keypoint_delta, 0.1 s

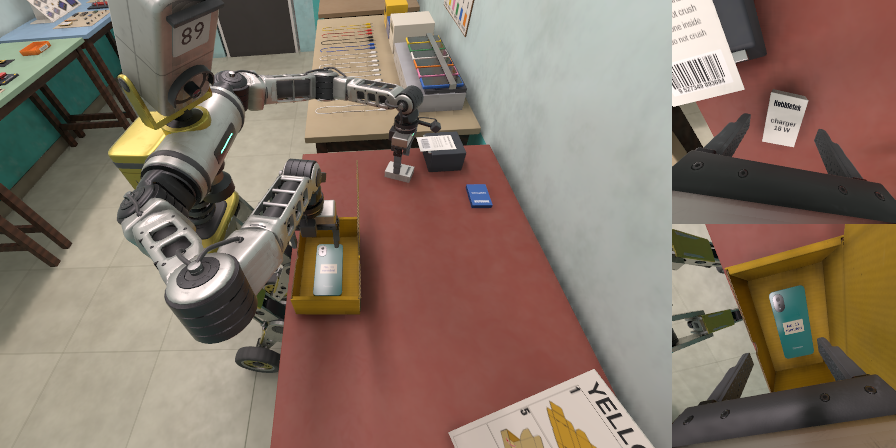R -89 602 448, 0 100 0, 100 0 -3, 89. L 168 670 812, 0 100 0, -43 0 -90, 90. Base. Camera 731, -5 77 64, 100 7 0

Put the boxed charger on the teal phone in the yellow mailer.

R500500500 L500528499500501500499501501 B500500500
